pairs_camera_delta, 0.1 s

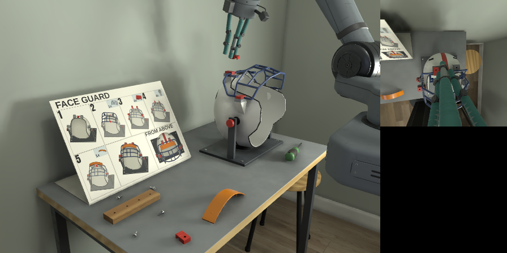R 148 -271 1164, -19 82 54, 0 -55 83, 24. Camera 472, 0 -95 -31

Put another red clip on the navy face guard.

position x=+33 y=-1 z=+43 rotation rx=-2.9 ry=+6.1 rz=+0.4 grip=-5
